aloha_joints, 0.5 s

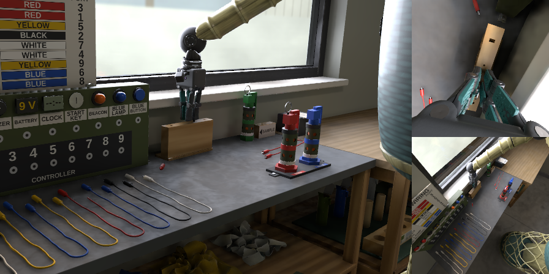R joints 104 40 43 79 -69 -56 -54, 857 -375 131, 0 0 -100, 99 -15 0, 10. Torso joints 844. Base. Camera 5 784 423, 54 -80 -24, -82 -57 5
[1.816, 0.693, 0.754, 1.371, -1.202, -0.984, -0.934, 0.09, 0.844, 0.000, 0.000, 0.000]

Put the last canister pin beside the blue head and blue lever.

[1.816, 0.695, 0.753, 1.373, -1.203, -0.982, -0.934, 0.00, 0.844, 0.000, 0.000, 0.000]
